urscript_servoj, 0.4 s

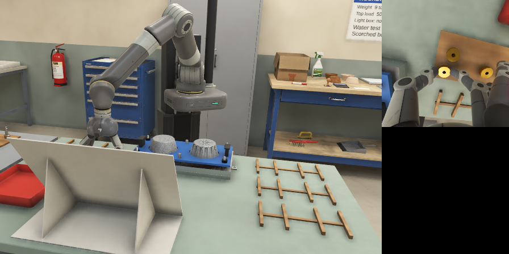R joints 30 47 -37 100 23 52 14, 357 -485 32, -1 -3 -100, -38 -92 3, 25, tips 0 -28 176, 30 118 163, 0 20 178, -30 114 166. Torso joints 781. Base. Camera 1504 -611 549, -87 37 -32, 38 92 4
servoj([0.5231, 0.8233, -0.6532, 1.7400, 0.4019, 0.9125, 0.2403])
rq_move(213)
set_thumb([0.000, -0.028, 0.176])
set_index([0.030, 0.118, 0.163])
set_middle([0.000, 0.020, 0.178])
set_ring([-0.030, 0.114, 0.166])
set_torso([0.781])
set_base([0.000, 0.000, 0.0000])

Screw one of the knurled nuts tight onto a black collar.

servoj([0.5150, 0.8076, -0.6639, 1.7445, 0.3885, 0.9217, 0.2432])
rq_move(239)
set_thumb([0.000, -0.020, 0.174])
set_index([0.030, 0.106, 0.171])
set_middle([0.000, 0.012, 0.175])
set_ring([-0.030, 0.107, 0.171])
set_base([0.000, 0.000, -0.0003])
